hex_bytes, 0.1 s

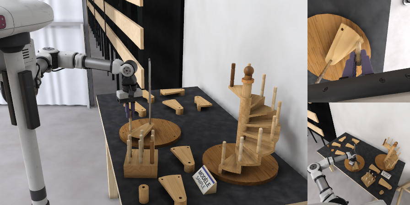R -112 606 1404, -1 100 0, -92 0 -38, 12. Base. Camera 746, 0 36 93, 100 0 0

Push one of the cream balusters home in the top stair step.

7FD800831800800800FFF800800800
